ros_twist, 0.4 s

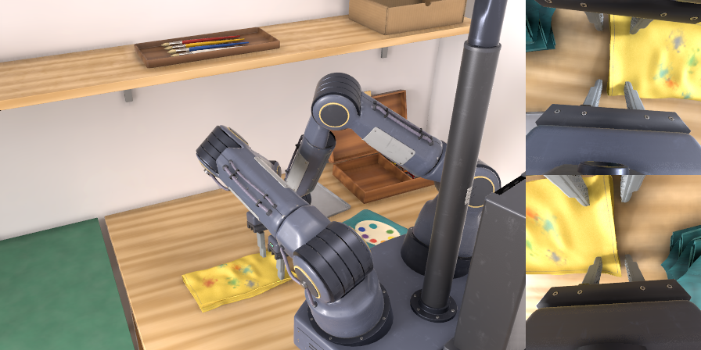R 375 25 13, 1 3 -100, -20 -98 -3, 42. L 473 7 16, -21 10 -97, 21 98 5, 40. Base. Camera -443 749 962, 68 -53 -51, -63 -78 -2

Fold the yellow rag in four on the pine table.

right_twist: {linear: {x: 0.000, y: 0.000, z: -0.001}, angular: {x: 0.00, y: 0.00, z: 0.00}}
right_gripper: {position: 0.042}
left_twist: {linear: {x: -0.001, y: -0.001, z: -0.003}, angular: {x: 0.00, y: 0.01, z: 0.00}}
left_gripper: {position: 0.043}
cmd_vel: {linear: {x: 0.000, y: 0.000}, angular: {z: 0.000}}
